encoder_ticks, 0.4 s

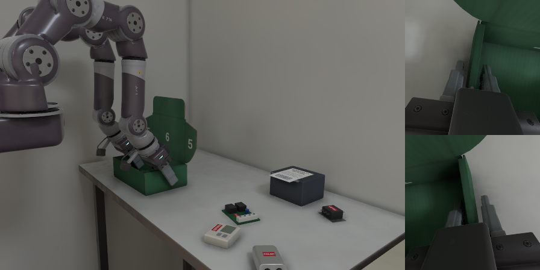R joints -14 38 47 99 12 -37 2, 452 -122 38, 54 1 -84, 1 -100 0, 30. L joints -17 41 43 100 15 -36 1, 453 108 36, 53 0 -85, 0 -100 0, 30. Torso joints 772. Base. Camera -67 -961 375, 60 77 -19, 79 -61 0
1892,2483,2579,3173,2182,1632,2069,30,1859,2512,2534,3187,2223,1643,2064,30,772,0,0,2048

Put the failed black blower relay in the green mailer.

1918,2300,2557,3314,2095,1681,2052,34,1895,2326,2520,3327,2103,1685,2048,34,773,0,0,2048
